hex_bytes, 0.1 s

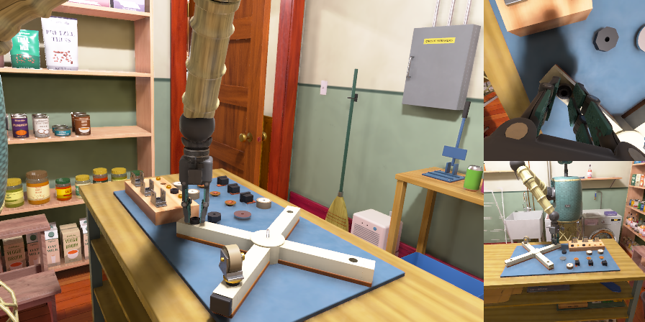R -102 365 863, 0 100 -1, 100 0 6, 27. Base. Camera 449, 1 25 97, 100 -5 0

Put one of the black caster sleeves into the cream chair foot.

8617ED77380080080DABB800800800
